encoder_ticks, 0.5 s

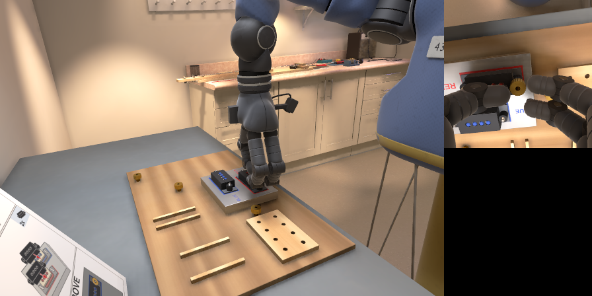R joints 118 33 -115 136 -67 9 106, 528 -120 58, 0 0 -100, 12 99 0, 16, tips 0 -20 158, 15 19 160, -15 18 160. Torso joints 608. Camera 749 333 319, -30 -89 -36, -94 34 -6
3385,2428,735,3597,1281,2148,3256,16,0,-20,158,15,19,160,-15,18,160,608

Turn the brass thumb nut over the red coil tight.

3395,2414,723,3600,1295,2144,2636,16,0,-20,158,15,19,160,-15,19,160,608
